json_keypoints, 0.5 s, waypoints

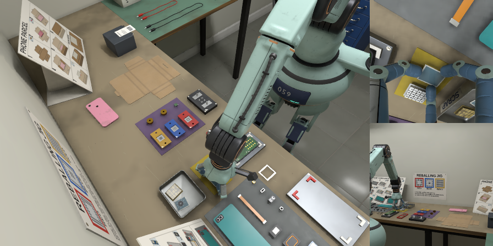R 547 -6 829, -1 -5 -100, 98 -19 0, 34, tips 0 -25 132, 21 12 133, -22 12 133. Base. Camera 801 137 1548, -41 -42 -81, -65 76 -6
{"arm": {"points": [548.4, 0.1, 948.7, 520.8, -0.6, 828.9, 573.8, -10.7, 828.9], "thumb": [0.0, -24.8, 132.3], "index": [21.4, 12.2, 132.6], "middle": [-22.5, 12.2, 132.9]}, "base": [0.0, 0.0, 0.000]}

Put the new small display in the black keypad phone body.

{"arm": {"points": [547.1, -0.2, 960.0, 527.1, -2.4, 840.2, 564.6, -9.6, 840.2], "thumb": [0.0, -23.8, 131.5], "index": [18.4, 11.0, 130.7], "middle": [-18.9, 10.8, 130.7]}}
